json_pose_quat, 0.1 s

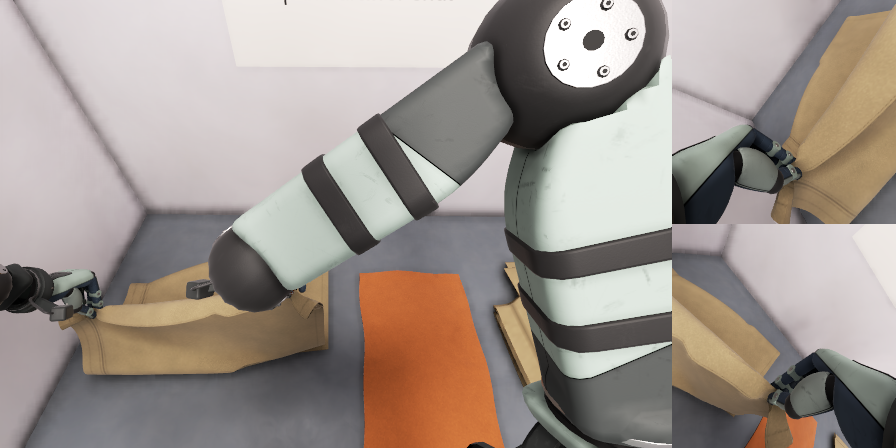R 400 -27 1076, -11 2 -99, 94 -31 -11, 0, tips 12 32 104, 18 42 106, 4 43 105, -10 39 103. L 519 315 975, -16 6 -99, -93 31 17, 0, tips 14 -32 104, 18 -43 106, 4 -41 104, -11 -38 102. Base. Head -17 49. Camera 129 -21 1523, 63 -20 -75, -29 -96 0
{"right": {"position": [0.400, -0.027, 1.076], "rotation": [0.041, -0.810, -0.584, 0.036], "gripper": 0.000, "thumb": [0.012, 0.032, 0.104], "index": [0.018, 0.042, 0.106], "middle": [0.004, 0.043, 0.105], "ring": [-0.010, 0.039, 0.103]}, "left": {"position": [0.519, 0.315, 0.975], "rotation": [0.048, 0.582, -0.809, -0.071], "gripper": 0.000, "thumb": [0.014, -0.032, 0.104], "index": [0.018, -0.043, 0.106], "middle": [0.004, -0.041, 0.104], "ring": [-0.011, -0.038, 0.102]}, "base": [0.000, 0.000, 0.000], "head": [-0.299, 0.850]}

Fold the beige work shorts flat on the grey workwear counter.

{"right": {"position": [0.410, -0.031, 1.067], "thumb": [0.019, 0.072, 0.078], "index": [0.015, 0.016, 0.090], "middle": [0.005, 0.030, 0.098]}, "left": {"position": [0.525, 0.313, 0.969], "thumb": [0.019, -0.071, 0.078], "index": [0.015, -0.017, 0.091], "middle": [0.004, -0.030, 0.098], "ring": [-0.010, -0.039, 0.102]}, "head": [-0.301, 0.851]}
